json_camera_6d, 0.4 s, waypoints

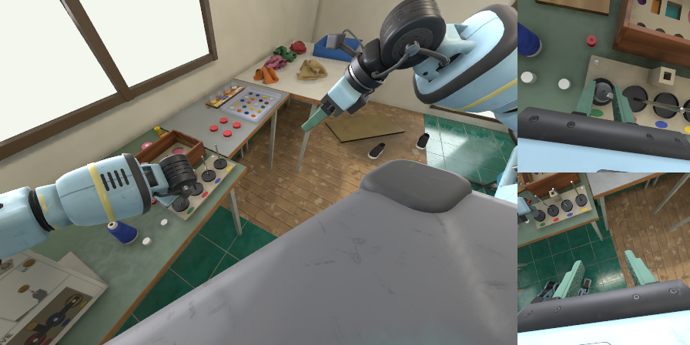R 140 -136 434, -39 33 86, 58 -63 51, 67. L -281 78 578, -44 36 82, 50 -67 56, 28. Base. Head -30 50. Camera 1366, 0 -64 -77
{"right": {"position": [0.140, -0.136, 0.434], "rotation": [-0.713, -0.699, -0.055, 0.583, -0.634, 0.508], "gripper": 0.067}, "left": {"position": [-0.281, 0.078, 0.578], "rotation": [-0.751, -0.651, -0.110, 0.496, -0.667, 0.556], "gripper": 0.028}, "base": [0.000, 0.000, 0.000], "head": [-0.525, 0.873]}

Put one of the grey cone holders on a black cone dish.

{"right": {"position": [0.141, -0.136, 0.434], "rotation": [-0.712, -0.700, -0.056, 0.583, -0.634, 0.508], "gripper": 0.067}, "left": {"position": [-0.281, 0.093, 0.597], "rotation": [-0.751, -0.651, -0.111, 0.497, -0.668, 0.554], "gripper": 0.000}, "base": [0.000, 0.000, 0.000], "head": [-0.524, 0.873]}
